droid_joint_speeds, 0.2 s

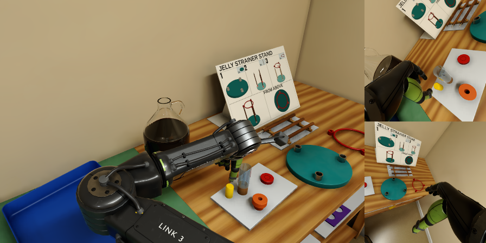R joints 132 29 -85 83 94 -98 55, 479 -113 402, 0 0 -100, 100 0 0, 96, tips 15 -12 123, 21 106 124, 4 106 125, -13 107 122, -28 104 102. L joints 108 71 -102 123 62 -79 72, 460 317 108, 0 0 -100, -95 -31 0, 16, tips 16 -24 123, 16 -67 124, 6 -44 73, -10 -40 65, -21 -39 59. Torso joints 263. Base. Camera -123 326 639, 83 18 -53, 19 -98 -3

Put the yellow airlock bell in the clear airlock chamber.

[0.00, 0.00, 0.00, 0.00, 0.00, 0.00, 0.00, 0.00, 0.000, 0.000, 0.000, 0.000, 0.000, 0.000, 0.000, 0.000, 0.000, 0.000, 0.000, 0.000, 0.000, 0.000, 0.000, -0.24, -0.10, -0.09, 0.01, -0.27, 0.08, 0.31, 0.71, -0.006, 0.044, 0.010, -0.006, -0.050, 0.010, 0.000, 0.000, 0.005, 0.000, 0.000, 0.006, 0.000, 0.000, 0.000, 0.000, 0.000, 0.000, 0.00]
